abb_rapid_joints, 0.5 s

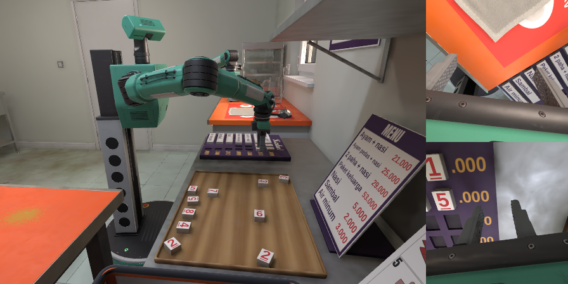R joints 104 47 -116 99 97 -73 49, 604 -273 72, 0 0 -100, 0 -100 0, 40. L joints 102 52 -84 111 -77 102 -84, 520 242 254, 0 -1 -100, 56 -83 0, 110. Torso joints 566. Base. Camera 376 -1246 424, 2 95 -32, 100 -2 -2
T_ROB_R: MoveAbsJ [104.0,46.5,-115.9,98.9,97.2,-73.0,49.3], vmax, fine, tool0;
T_ROB_R: g_MoveTo 39.9;
T_ROB_L: MoveAbsJ [102.3,51.6,-83.8,111.5,-76.6,101.5,-84.3], vmax, fine, tool0;
T_ROB_L: g_MoveTo 110.0;
Set_torso [565.9];
Set_base [0.0,0.0,0.0];

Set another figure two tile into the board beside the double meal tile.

T_ROB_R: MoveAbsJ [106.2,63.7,-117.8,98.8,95.2,-75.8,17.9], vmax, fine, tool0;
T_ROB_L: MoveAbsJ [102.4,51.6,-83.8,111.4,-76.6,101.6,-84.3], vmax, fine, tool0;
